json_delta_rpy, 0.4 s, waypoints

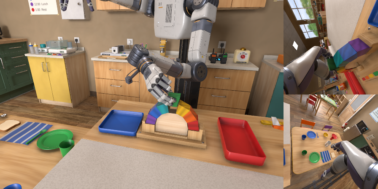R 625 7 458, 0 0 -100, 100 0 0, 96, tips 15 -12 123, 21 106 124, 4 106 125, -13 107 122, -28 104 102. L 457 452 156, -55 61 -56, -74 -68 -1, 39, tips 15 -19 124, 24 -73 125, 6 -73 125, -10 -43 56, -22 -42 51. Base. Camera 846 866 400, -50 -78 -38, -84 54 0

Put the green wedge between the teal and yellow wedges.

{"right": {"position": {"x": 0.1, "y": 0.2, "z": 0.0}}, "left": {"position": {"x": 0.3, "y": 0.3, "z": -18.9}, "rotation": {"roll": 0.5, "pitch": -0.3, "yaw": -0.1}, "grip": 0.25, "thumb": {"thumb_x": 1.9, "thumb_y": -17.4, "thumb_z": -3.8}, "index": {"index_x": -1.0, "index_y": 8.7, "index_z": -1.7}, "middle": {"middle_x": -0.6, "middle_y": 8.5, "middle_z": -2.3}, "ring": {"ring_x": -0.1, "ring_y": -0.2, "ring_z": -0.1}, "little": {"little_x": 0.7, "little_y": 0.8, "little_z": 0.6}}}
